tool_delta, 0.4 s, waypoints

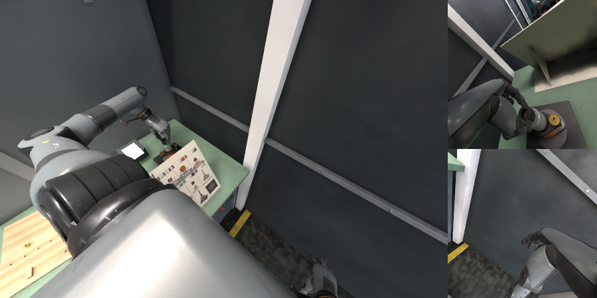R 306 711 -22, -1 100 1, 64 0 76, 96, tips 17 -13 122, 29 106 123, 6 107 125, -18 107 121. L -309 576 521, -1 100 0, -97 -1 24, 14, tips 17 -26 124, 25 -67 125, 6 -45 63, -14 -43 56. Base. Head 40 52. Camera 1544, 0 78 62, 100 0 0

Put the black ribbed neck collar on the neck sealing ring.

R500500500499500500500t500500500i500500500m500500500r500500500 L500500501501500501501t500501500i500499500m500500501r500500500 B500500500
